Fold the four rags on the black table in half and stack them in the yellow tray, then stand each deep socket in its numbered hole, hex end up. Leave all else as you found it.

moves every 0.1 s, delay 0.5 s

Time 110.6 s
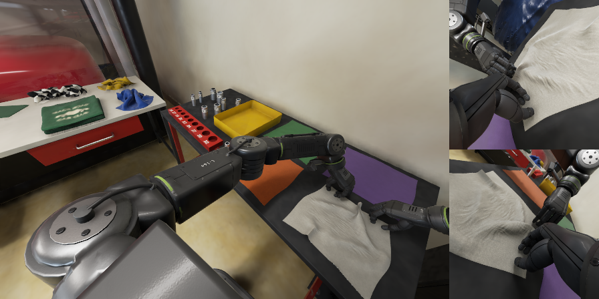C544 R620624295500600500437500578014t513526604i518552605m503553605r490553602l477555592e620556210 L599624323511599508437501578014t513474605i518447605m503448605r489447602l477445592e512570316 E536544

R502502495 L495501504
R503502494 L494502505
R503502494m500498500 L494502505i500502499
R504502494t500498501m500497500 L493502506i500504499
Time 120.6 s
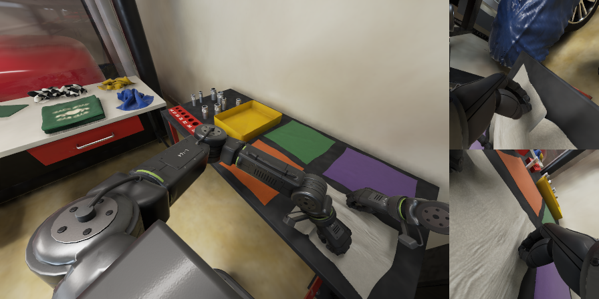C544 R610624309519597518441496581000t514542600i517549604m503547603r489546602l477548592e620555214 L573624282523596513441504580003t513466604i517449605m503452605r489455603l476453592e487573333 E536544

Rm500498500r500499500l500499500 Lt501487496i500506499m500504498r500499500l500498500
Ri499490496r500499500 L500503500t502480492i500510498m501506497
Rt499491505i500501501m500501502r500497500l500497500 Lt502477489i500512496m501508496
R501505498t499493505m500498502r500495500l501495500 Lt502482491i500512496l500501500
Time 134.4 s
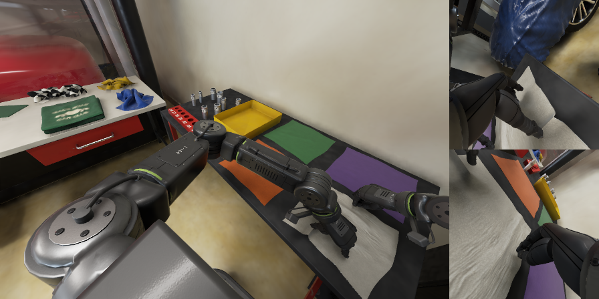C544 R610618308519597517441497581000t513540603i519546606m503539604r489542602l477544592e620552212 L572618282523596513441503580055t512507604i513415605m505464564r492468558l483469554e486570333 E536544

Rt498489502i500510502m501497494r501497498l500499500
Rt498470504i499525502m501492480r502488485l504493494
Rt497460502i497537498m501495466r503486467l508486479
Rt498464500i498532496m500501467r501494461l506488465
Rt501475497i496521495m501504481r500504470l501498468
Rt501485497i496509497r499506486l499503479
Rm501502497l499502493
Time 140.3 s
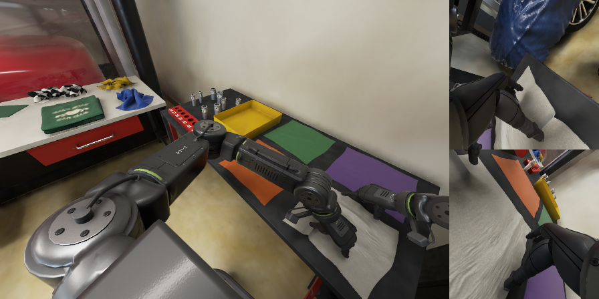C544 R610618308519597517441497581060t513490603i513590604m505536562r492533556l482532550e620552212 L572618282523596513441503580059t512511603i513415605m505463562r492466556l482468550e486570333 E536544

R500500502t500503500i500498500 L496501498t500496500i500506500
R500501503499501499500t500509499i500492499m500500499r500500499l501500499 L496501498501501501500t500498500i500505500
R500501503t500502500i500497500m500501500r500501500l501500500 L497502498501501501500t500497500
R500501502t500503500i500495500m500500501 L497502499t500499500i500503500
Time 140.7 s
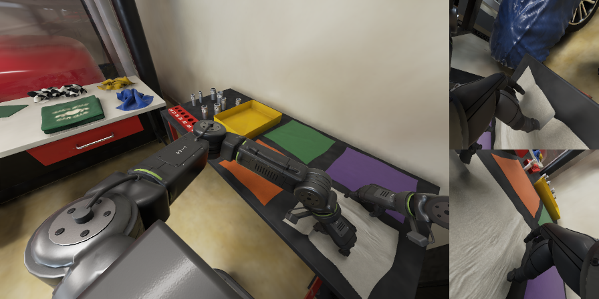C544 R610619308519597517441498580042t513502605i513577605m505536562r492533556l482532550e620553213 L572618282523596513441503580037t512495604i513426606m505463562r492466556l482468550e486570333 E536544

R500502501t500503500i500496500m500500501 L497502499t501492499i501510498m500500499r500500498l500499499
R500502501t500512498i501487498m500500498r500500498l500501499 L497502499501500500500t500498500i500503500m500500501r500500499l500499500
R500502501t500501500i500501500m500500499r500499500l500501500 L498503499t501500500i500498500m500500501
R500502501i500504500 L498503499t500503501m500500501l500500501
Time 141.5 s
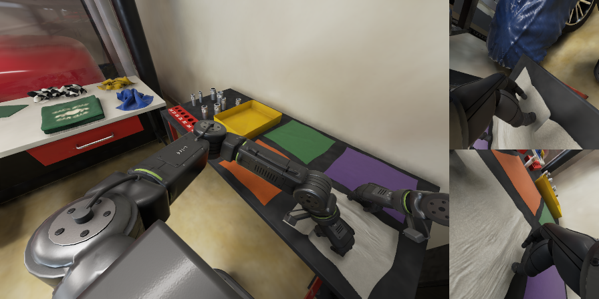C544 R611620309521597515441500581018t513518604i513560605m505537562r492534555l482533550e620553215 L570620281521597515441501581017t513482604i513442605m505463562r492466555l482467549e486570333 E536544

R499503500 L499503500
R499503500 L499503500
hold
R499502499 L498502499
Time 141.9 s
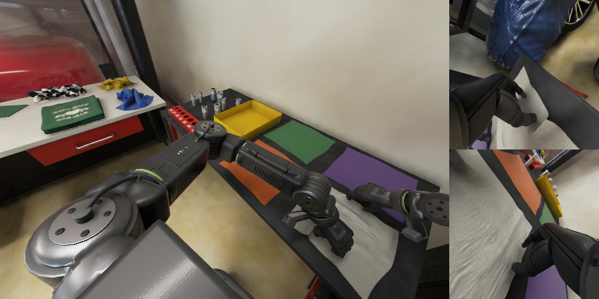C544 R611621310521597515441500581022t513516605i513564605m505537562r492534556l482533550e619553215 L570621281521597515441500581022t513485604i513437605m505463563r492466555l482467550e486570333 E536544

hold
R499501500 L498501499
L499501500
hold
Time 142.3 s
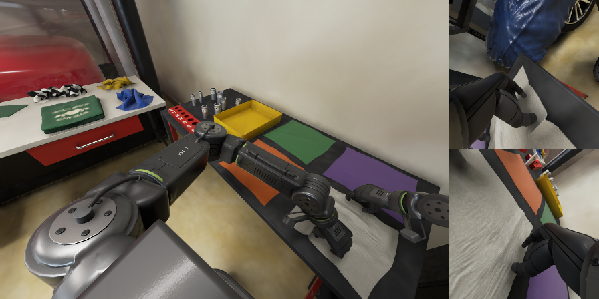C544 R611622310521597515441500581022t513515605i512564606m505537562r492534556l482533550e619554216 L570622281521597515441500581023t513485604i513437605m505463563r492466555l482467550e486571333 E536544

hold
hold
hold
R499500499
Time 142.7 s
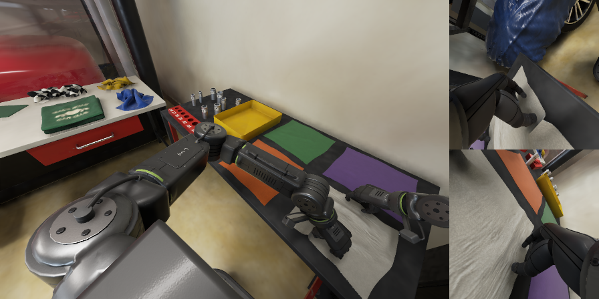C544 R611623310521597515441500581022t513515605i512564606m505537562r492534556l482533550e619554216 L570623281521597515441500581023t513485604i513437605m505463563r492466555l482467550e486571333 E536544

R499501500 L499501500
R499502500 L499502500
R499503500 L500503500
hold
R500502500 L500502500
R500503500 L499502500
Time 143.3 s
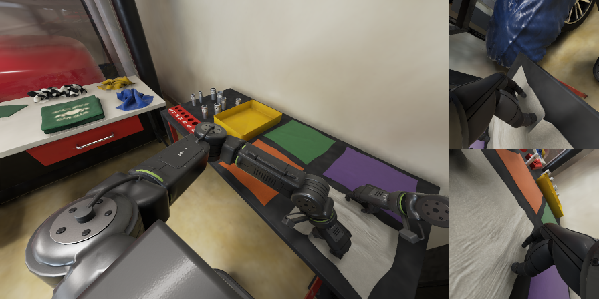C544 R611623310521597515441500581022t513515605i512564606m505537562r492534556l482533550e619554216 L570623281521597515441500581023t513485604i513437605m505463563r492466555l482467550e486572333 E536544

L499503500
hold
R500502500 L500502500i500499500
hold
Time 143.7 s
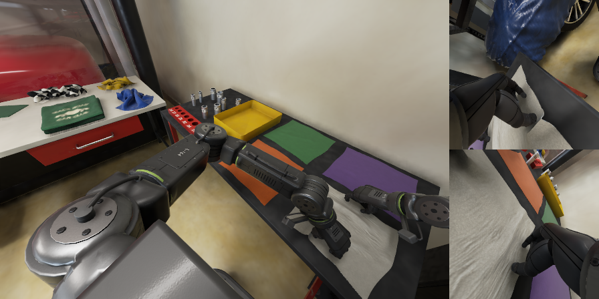C544 R611624310521597515441500581022t513515605i512564606m505537562r492534556l482533550e619555216 L570624281521597515441500581023t513485604i513437605m505463563r492466555l482467550e486572333 E536544

hold
Lt500499501i500499501
hold
hold
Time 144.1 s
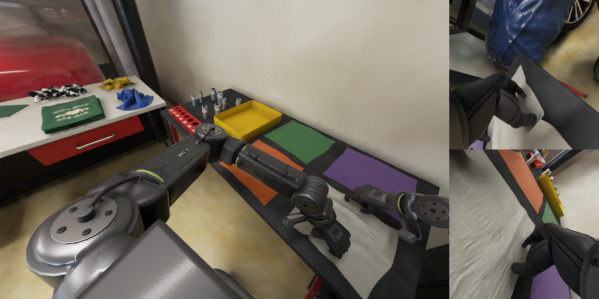C544 R612624310521597515441500581022t513515604i512564605m505537562r492534556l482533550e620555217 L571624281521597515441500581023t512485604i513437605m505463563r492466555l482467550e487572333 E536544

hold
Li500498500
Rt499500500 L500503501
hold
Lt501499499
Ri500500499
L500502500i500498500
Rt499501500 L500502500500500501500
hold
Ri500500501 L500502500501499501500
hold
Rt499502500i500499501 Lt500497500i500501500
Rt500505500i500496500 Lt500492499i500507499m500500499l500500499
Rt501514498i502488498m500500498r500500498l500500498 Lt501485497i502515497m500500497r500500498l500500498
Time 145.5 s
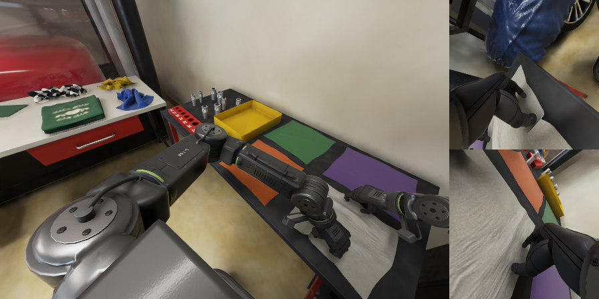C544 R612624310521597515442500581022t513515604i513563605m505537562r492534556l482533550e620555217 L571624281521597515441500581023t513485604i513437605m505463563r492466555l482467550e487572333 E536544

Rt501522495i502480495m500500497 Lt502480495i503521494
Rt501523494i502481494r500500497l501500498 Lt502483496i503520495m500500497r500500497l501500498
Rt502517495i501488496m500500497l501500498 Lt500491498i501511497m500500497l501499498
Rt501506499i500498500r500500498 L498500500t499500501i499500501r500500498
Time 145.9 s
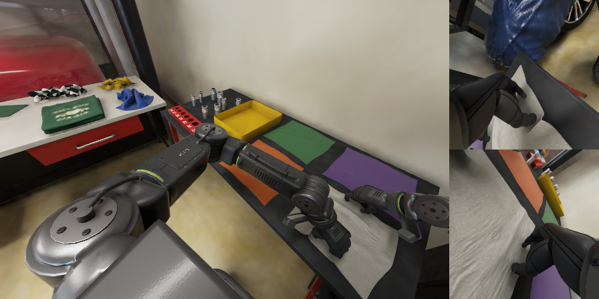C544 R612624310521597515441500581022t513515604i513563605m505537562r492534556l482533550e620555217 L571624281520597516441500581022t513485604i513437605m505463563r492466555l482467550e487572333 E536544

R498500499t501499501i500502502m500500497r500500498l500500498 L499501500t498519504i498484504m500501503r500500502l500501502
R499499499t500498502i499503502r500500498l500500498 L499499499t498522504i498485504m500501503
Rt500499501i499501501m500500497r500500498 Lt499523504i498485504m500501503
Ri500500501r500500498l500500498 Lt500518502i499487503m500499502r499500502l500500501
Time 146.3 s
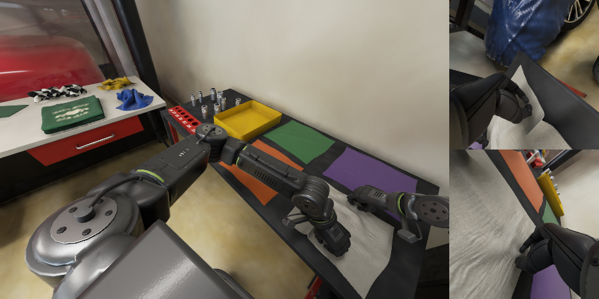C544 R612624310521597515441500581000t513530602i514547602m505537559r492534554l482533548e619555217 L571624281520597516441499581000t514466600i515455601m505463560r492466553l482467548e487572333 E536544

Rt500501500i500499500m500501498r500501498 Li499488502
Rl500501499 Li499488501
Lt501501500i499488501
Rt500499501i500502501m500500501r500501500 Lt501498500i499488501
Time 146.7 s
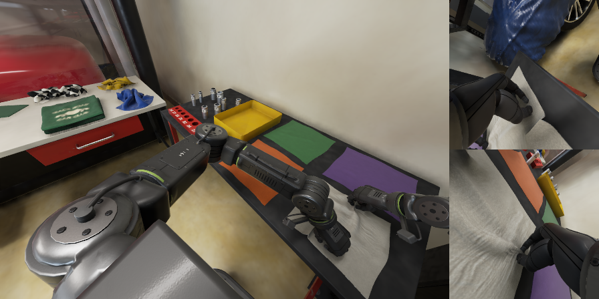C544 R611624310521597516441500581000t513532602i514547603m505537556r492534551l482533546e619555217 L571624281520597516441499581005t512474603i514449603m506464560r492467553l482467549e487572333 E536544

Rt500503499i500497499l500500501 Lt501496500
Rt501508497i501492497l501500500 Lt501495500
Rt501509497i501491497m500500499r499501499l500500499 Lt501494500i499490501
Rl500501499 L500502499t501493499
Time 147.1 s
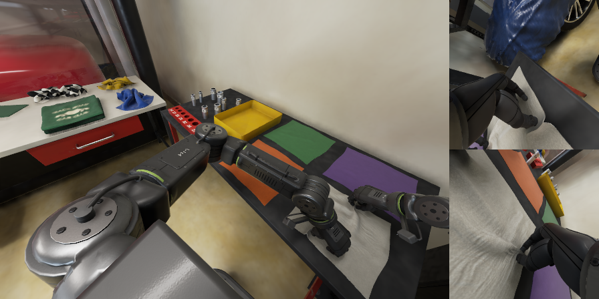C544 R612624310521597515441500581000t513532602i514546603m506538554r492534549l482534544e620555216 L571624281520597516441499580024t512490605i513443605m506464562r491467555l482467550e487572332 E536544

R499500500t501509497l500501499 Lt501493499
Rt501510497i502491497m500500499r500501499 Lt501493499
hold
Li499492500
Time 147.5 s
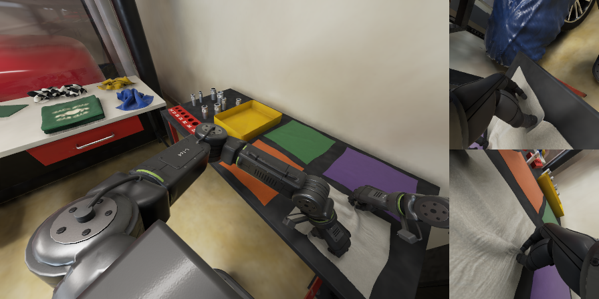C544 R612624310521597515441500581000t513533602i514546603m506538555r492535549l482534545e620555216 L571624281520597516441499580024t512488605i513440605m506463562r491467555l482467550e487572332 E536544

Rt501511496i501490496
hold
Lt500498500i500494501
Li500496501
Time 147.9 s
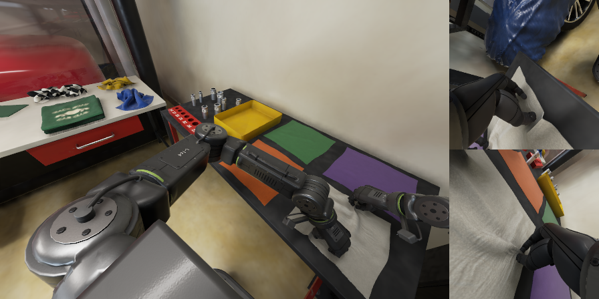C544 R612624310521597515441500581000t513533603i514546604m506538553r491536548l482535543e620555216 L571624281520597516441499581018t513482604i512439605m506463562r491467555l482467550e487572333 E536544

Lt499499500i500497501
hold
Li500497500
L499501499t500501500i500498500
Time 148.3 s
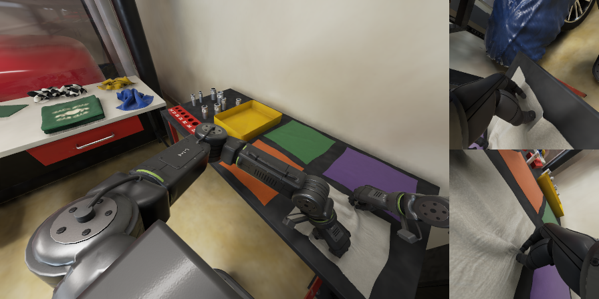C544 R612624310521597515441500581000t513533603i514546604m506538553r491536547l482535543e620555216 L571624281520597516441499580017t513480604i512437606m506463562r491467555l482467550e487572333 E536544

hold
L499501500i500499500
Lt500501500
L500501499i501500500
L501501497t500502500
L503501495i501501500
L503502494
L503501493i501500501
L503501492
L504501492t501499500
L504502492i500495501
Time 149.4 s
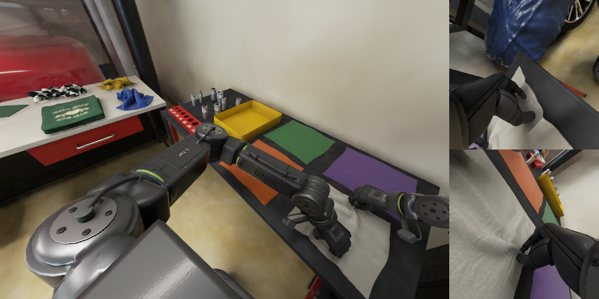C544 R611624310521597516441500581000t513533603i514546604m506538553r491536547l482535543e620555216 L571624281520597516441499580017t512481604i512438605m506463562r491467555l482467550e487572333 E536544

L504502493t500499500i499492501
L504501492t500498500
L504501492i499489502
L504501492i499489502
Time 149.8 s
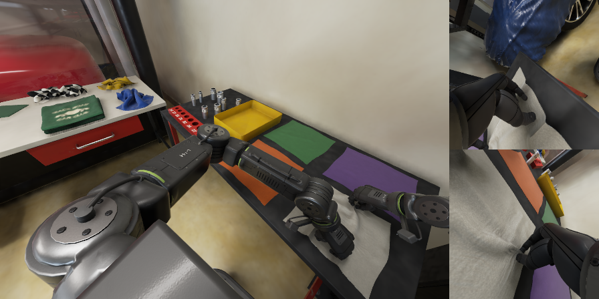C544 R611624310521597515441500581000t513533603i514546604m506538553r491536547l482535543e620555216 L572624279520597516441499580016t512483604i513444605m506463562r491467555l482467550e489572332 E536544

L504501492i499489501
L504501492t500498500i499489501
L504501492t500499500i499489501
L504501493t500501500i499490501
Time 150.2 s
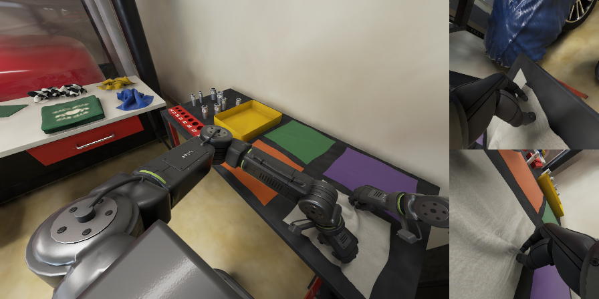C544 R612624310521597515441500581000t513533603i514546604m506538553r491536547l482535543e620555216 L573624277520597516441499580016t512483604i513445605m506463562r491467555l482467550e491573331 E536544

L504501493t500501500
L504501493
L504501493
L504501493
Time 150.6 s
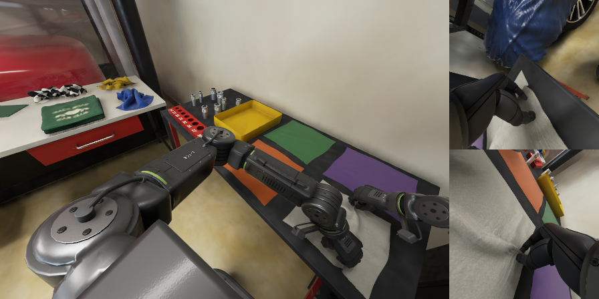C544 R611624310521597515441500581000t513533603i514546604m506538553r491536547l482535543e620555216 L575624275520597516441499580016t512481604i513442605m506463562r491467555l482467550e493573330 E536544

L503501494
Li500493500
hold
hold
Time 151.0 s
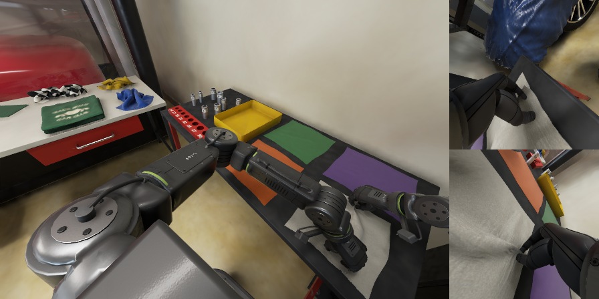C544 R611624310521597515441500581000t513533603i514546604m506538553r491536547l482535543e620555216 L576624273520597516441499580017t512481604i512440606m506463562r491467555l482467550e495573329 E536544

hold
L499499500i500494501
L500497499
L500495499i500495501
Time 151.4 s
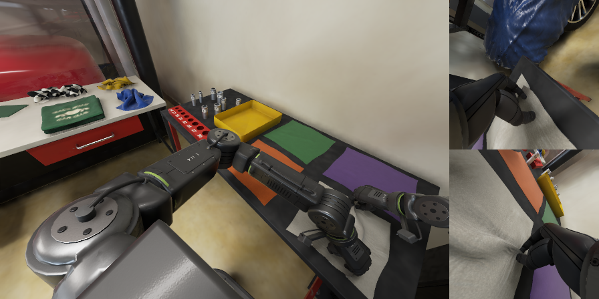C544 R611624310521597515441500581000t513533603i514546604m506538553r491536547l482535543e620555216 L577624272520597516441499580017t512481604i512439606m506463562r491467555l482467550e496574328 E536544

L500490498
L500486498i500502500
L501481497i500505499
L504480494t500497500i500506499
L508483489500501500500t500499500
L511487485t501495499i501507499m500500499r500499500
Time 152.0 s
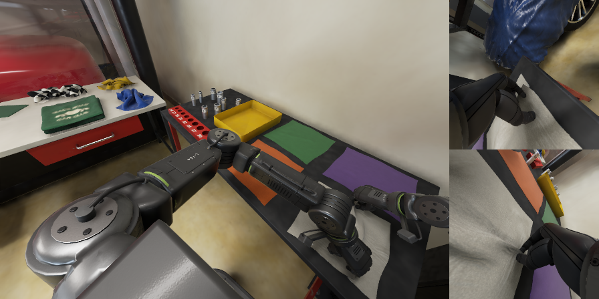C544 R611624310521597516441500581000t513533603i514546604m506538553r491536547l482535543e619555216 L577623272520597516441499580019t512481604i512434606m506463562r491467555l482467550e496573328 E536544

L514493482t500499500i500502500m499500500
L515496480t500497500i500504500
L515499480t500498500i500503500m500500501
L515502480t500497500i500504500
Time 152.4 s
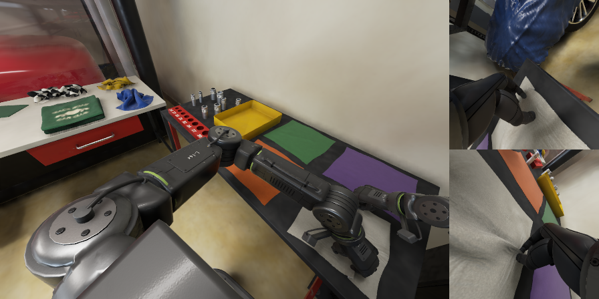C544 R611624310521597516441500581000t513533603i514546604m506538553r491536547l482535543e619555216 L577618271520597516441499581017t512481604i512438605m506463562r491467555l482467550e497571328 E536544

L513507482t500499500i500501500
L511513485t500493498i501507498m500500499r500500499
L506516490t499500500i500501500m500500499r500500501
L503517495t501494498i501507498r500500499
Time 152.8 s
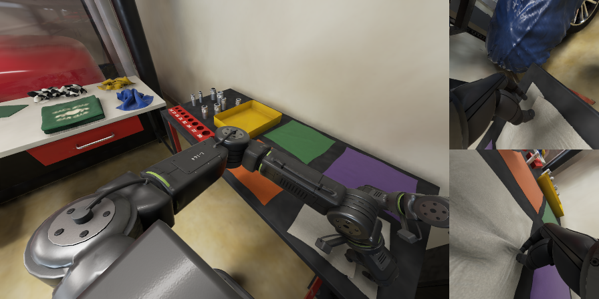C544 R611624310521597516441500581000t513533603i514546604m506538553r491536547l482535543e619555216 L582615266520597516441499581012t513478604i513442605m505463562r491466555l482467550e503569325 E536544

L500515498t500502501i499498501m500500501r500500501
L500512499t500498500i500502500m500500501
Lt501492498i501508498m500500498r500500498l500500498
L499504500t500499500i500501500m499500500r501500500l500500501
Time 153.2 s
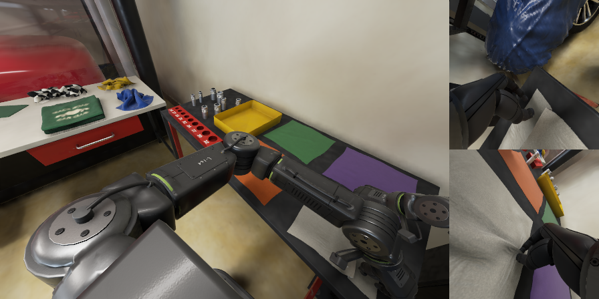C544 R611624310521597516441500581000t513533603i514546604m506538553r491536547l482535543e619555217 L586617260520597516441499581007t513475604i513446605m505463563r491466555l482467550e508571320 E536544

Lt499504501i499496501m500500501r500500501l500500501
Lm500500501r500500501
hold
hold
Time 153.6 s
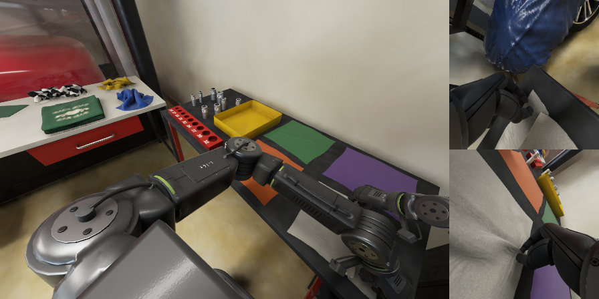C544 R611624310521597516441500581000t513533603i514546604m506538553r491536547l482535543e619555217 L587622259520597516441499581004t513473604i513449605m505464562r492466555l482467550e509574318 E536544

hold
hold
L499500500
L499501500
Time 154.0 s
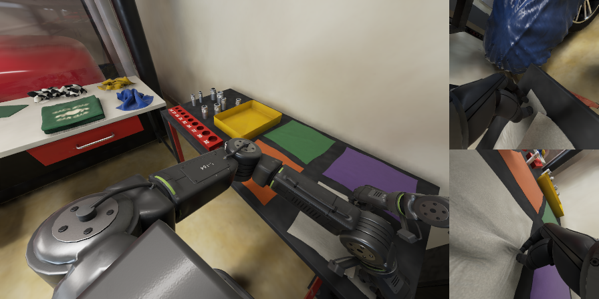C544 R611624310521597516441500581000t513533603i514546604m506538553r491536547l482535543e619555217 L587623259520597516441499581004t512473604i513449605m505464563r492466556l482467550e509574318 E536544

hold
L500501500
L500501500
hold
L500501499
L501501498
L503501496
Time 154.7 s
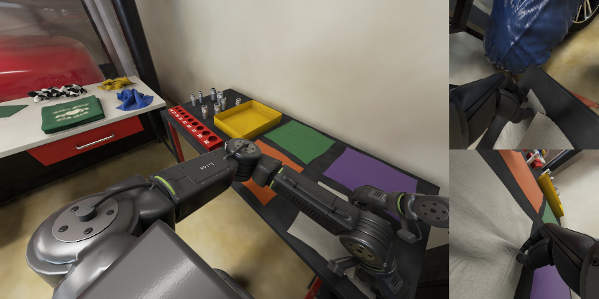C544 R611624310521597516441500581000t513533603i514546604m506538553r491536547l482535543e619555217 L587624259520597516441499581006t512474604i513447605m505463562r492466555l482467550e509575318 E536544

L504501495
L504500494t501499500
L504500494i499496501
L504501494i499495502
L504501494t501498500
L504501494t501497500i499495502
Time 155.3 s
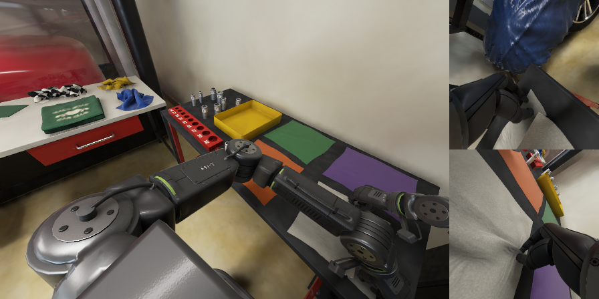C544 R611624310521597516441500581000t513533603i514546604m506538553r491536547l482535543e619555217 L588624259520597516441499581006t512475604i513450605m505463562r492466555l482467550e509575318 E536544

L504500493i499493501
L504501493
L504501493i499492501
L504500494i499493501
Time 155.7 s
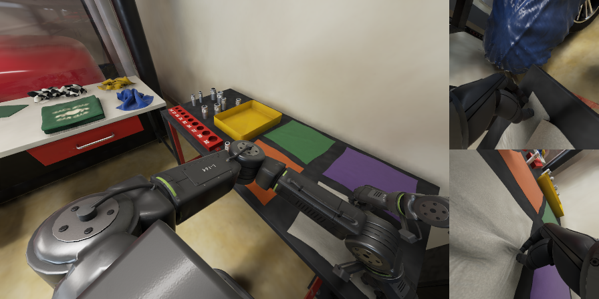C544 R611624310521597516441500581000t513533603i514546604m506538553r491536547l482535543e619555217 L589624257520597516441499581006t512475605i513450605m505464562r492466555l482467550e511575316 E536544

L504501494t501497499
L504500493i499494501
L504501493
L503501494
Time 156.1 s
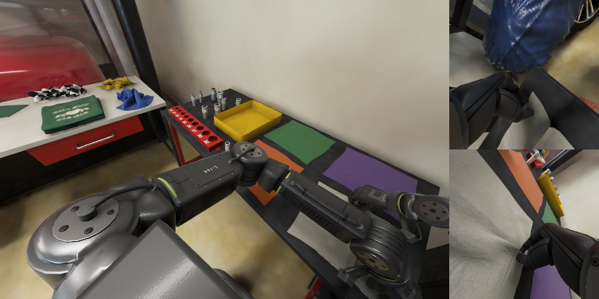C544 R611624310521597516441500581000t513533603i514546604m506538553r491536547l482535543e619555217 L591624255520597516441499581005t513474605i513449605m505464562r492466555l482467550e512575314 E536544

Lt500501500
hold
hold
Lt499501500
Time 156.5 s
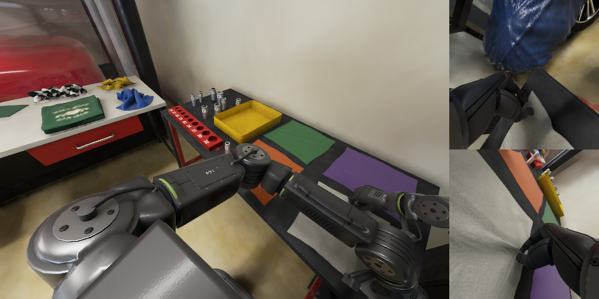C544 R611624310521597516441500581000t513533603i514546604m506538553r491536547l482535543e619555217 L592624254520597516441499581005t513473604i513447605m505464562r492466555l482467550e514575313 E536544

hold
hold
L499497500
L499494500t500501500i499493501
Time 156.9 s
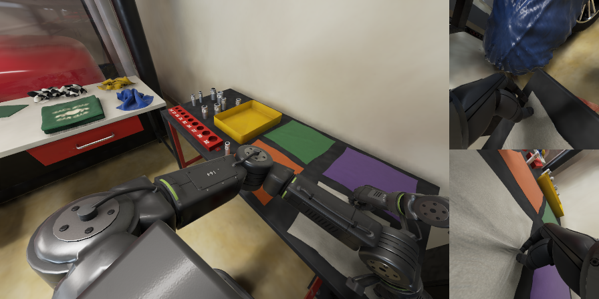C544 R611624310521597516441500581000t513533603i514546604m506538553r491536547l482535543e619555217 L593624252520597516441499581005t513473604i513448605m505464562r492466555l482467550e515575312 E536544

L499488501i499494501
L497484503t500502500i500501500
L493482507500499499500i500503499
L488483511t501504500i501501499
L484487515500497500500
L481492518500495500500t500503500i500498500
L480497520500494500500t500503500i500497500
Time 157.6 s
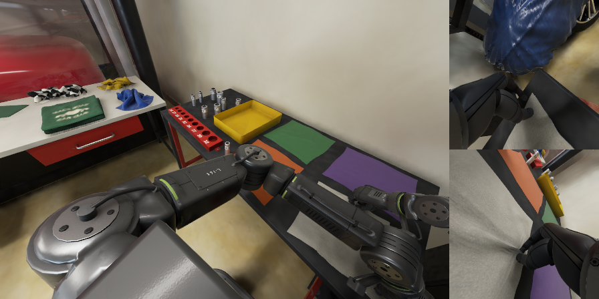C544 R611624310521597516441499581000t513533603i514546604m506538553r491536547l482535543e619555217 L593622252520597516441499581009t512474604i512442606m505464562r492466555l482467550e515575312 E536544

L479499521500494500500t500503500i500497500
L479500521500495500500t500504500i500496500
L479500521500495500500
L479500521500495500500t500504500i500496500
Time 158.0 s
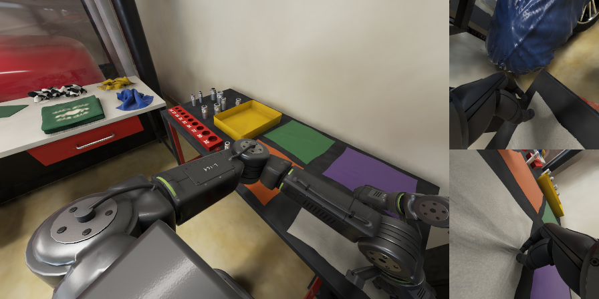C544 R611624310521597516441500581000t513533603i514546604m506538553r491536547l482535543e619555217 L590617255521596516440499580011t513478604i513444605m505464562r492466555l482467550e512572316 E536544

L479500521500495500500
L480503520500495500500t500504500i500496500
L481507518500495500500
L485512514
